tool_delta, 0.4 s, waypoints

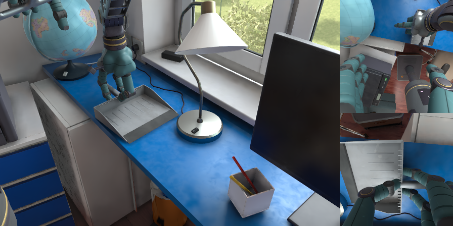R -201 663 1019, 0 100 1, -69 -1 73, 131, tips 0 2 219, 37 29 231, 0 162 208, -37 29 232. L -431 306 992, 0 100 0, 77 0 -64, 202, tips 0 120 232, 37 -117 234, 0 -117 234, -37 -117 234. Camera 706, 0 59 81, 100 0 0

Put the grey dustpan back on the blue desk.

R500500499500500500514t500489499i500509499m500504496r500509499 L500500500500500500500
